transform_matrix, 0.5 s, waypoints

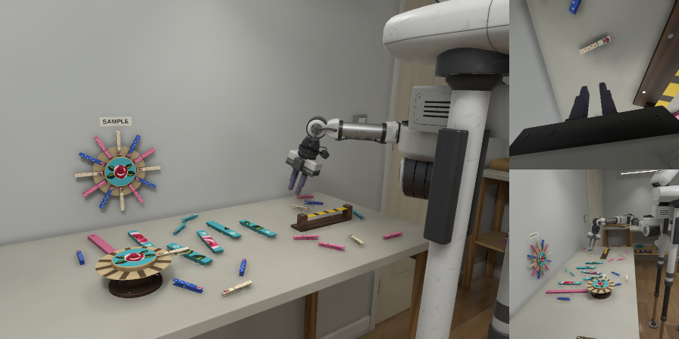R 745 -67 92, 27 14 -95, -92 -25 -30, 20. Base. Camera -153 702 398, 81 -55 -20, -55 -83 2
matrix: 0.279 -0.922 0.269 0.745 -0.958 -0.249 0.142 -0.067 -0.065 -0.297 -0.953 0.092; gripper: 0.020
base: 0.000 0.000 0.000

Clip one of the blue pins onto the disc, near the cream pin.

matrix: -0.354 -0.910 0.215 0.791 -0.869 0.406 0.285 -0.187 -0.346 -0.086 -0.934 0.077
